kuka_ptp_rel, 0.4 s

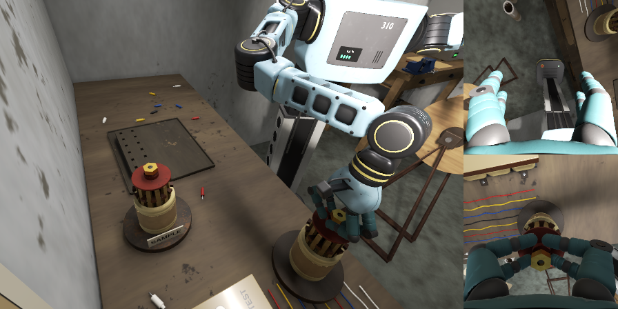R joints 74 32 -74 73 -111 95 21, 575 -214 1018, 3 -10 -99, -96 -29 0, 5, tips 19 -12 106, 19 9 104, -19 19 109, -19 -19 109. L joints 121 43 -93 104 -64 101 -27, 422 150 1259, 0 0 -100, 0 -100 0, 112, tips 19 66 131, 19 -66 131, -19 -66 131, -19 66 131. Torso joints 807. Base. Camera 819 -469 1390, -76 13 -63, 7 99 11

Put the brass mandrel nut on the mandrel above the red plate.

R: PTP_REL {A1 -2.55, A2 -1.37, A3 4.58, A4 -1.46, A5 0.89, A6 4.61, A7 46.54}
R: GRIP(3.8)
R: SET_index({index_x 0.0, index_y -1.1, index_z 0.1})
L: PTP_REL {A1 -0.06, A2 -0.07, A3 -0.04, A4 -0.16, A5 -0.05, A6 -0.01, A7 -0.10}
